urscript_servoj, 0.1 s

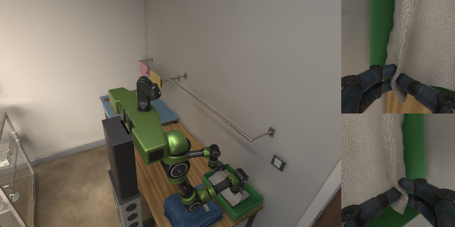R joints 5 13 92 5 -107 -9, 627 -236 142, 62 13 -77, 78 1 63, 0, tips 0 -4 140, 12 9 144, -12 10 145. L joints -27 21 81 3 -102 26, 624 -25 141, 62 -5 -78, -78 -1 -62, 0, tips 0 5 140, 12 -9 145, -12 -10 145. Torso joints 699. Base. Camera -259 -795 1349, 41 74 -54, 88 -47 3
servoj([0.0916, 0.2297, 1.6129, 0.0908, -1.8718, -0.1591]) # right
rq_move(255) # right
set_thumb([0.000, -0.004, 0.140]) # right
set_index([0.012, 0.009, 0.144]) # right
set_middle([-0.012, 0.010, 0.145]) # right
servoj([-0.4728, 0.3690, 1.4153, 0.0484, -1.7833, 0.4601]) # left
rq_move(255) # left
set_thumb([0.000, 0.005, 0.140]) # left
set_index([0.012, -0.009, 0.145]) # left
set_middle([-0.012, -0.010, 0.145]) # left
set_torso([0.699])
set_base([0.000, 0.000, 0.0000])

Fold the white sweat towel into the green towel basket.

servoj([0.0875, 0.2991, 1.4788, 0.0905, -1.8422, -0.1576]) # right
rq_move(254) # right
set_thumb([0.000, 0.016, 0.127]) # right
set_index([0.012, -0.012, 0.133]) # right
set_middle([-0.012, -0.011, 0.134]) # right
servoj([-0.4494, 0.4327, 1.2801, 0.0601, -1.7386, 0.4320]) # left
set_thumb([0.000, -0.015, 0.127]) # left
set_index([0.012, 0.012, 0.134]) # left
set_middle([-0.012, 0.011, 0.134]) # left
